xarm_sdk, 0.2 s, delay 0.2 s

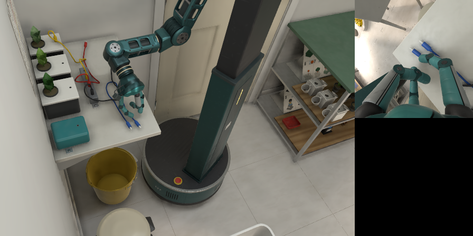R 63 396 51, -42 11 -90, 87 -23 -44, 30, tips 0 27 116, 19 11 152, -19 11 152. Base. Camera -451 998 1060, 30 -54 -79, -78 -61 12
arm.set_servo_cartesian([63.0, 396.1, 50.8, -154.0, -0.1, 75.1])
arm.set_gripper_position(173)
arm.move_thumb(0.0, 27.0, 115.6)
arm.move_index(18.7, 10.8, 152.2)
arm.move_middle(-18.5, 10.7, 152.3)
base.move(0.0, 0.0, 0.0)

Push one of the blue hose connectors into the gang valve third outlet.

arm.set_servo_cartesian([49.2, 401.4, 31.8, -150.2, -0.2, 75.1])
arm.set_gripper_position(174)
arm.move_thumb(0.0, 26.9, 114.9)
arm.move_index(18.3, 11.3, 152.1)
arm.move_middle(-18.5, 10.4, 152.3)
base.move(-0.1, 0.0, 0.0)
